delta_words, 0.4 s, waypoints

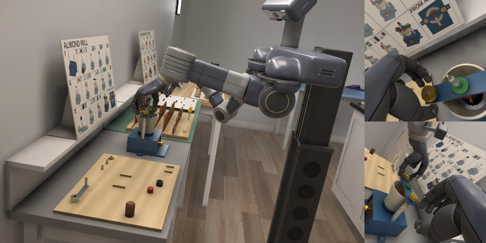R -31 333 1506, -27 85 -45, -39 -53 -75, 20, tips 15 30 124, 21 64 125, 4 64 125, -12 65 122, -28 67 109. L -100 370 1291, 0 100 -1, 99 0 15, 37, tips 15 -20 124, 24 -73 125, 6 -73 125, -10 -40 66, -22 -39 59. Base. Camera 549, 4 29 96, 99 -13 0

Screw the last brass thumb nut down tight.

R right 0 tipaway 0 open 1t500500500i500500499m500501499r500500500l500501500 L down 1 away 1 tipaway 0 close 21t500488500i500512500m500512500r500500500l501500500
